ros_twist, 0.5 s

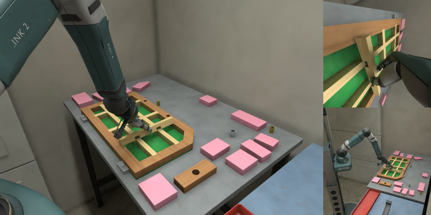R 636 7 54, 44 -54 -72, 57 78 -24, 5, tips 15 33 125, 15 63 125, 7 44 64. Base. Camera -5 -288 524, 83 30 -48, 31 -95 -5

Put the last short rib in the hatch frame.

twist: {linear: {x: 0.008, y: -0.007, z: -0.003}, angular: {x: 0.04, y: -0.04, z: -0.04}}
gripper: {position: 0.000}
thumb: {thumb_x: 0.000, thumb_y: 0.000, thumb_z: 0.000}
index: {index_x: 0.000, index_y: 0.000, index_z: 0.000}
middle: {middle_x: 0.000, middle_y: 0.000, middle_z: 0.000}
cmd_vel: {linear: {x: 0.000, y: 0.000}, angular: {z: 0.000}}
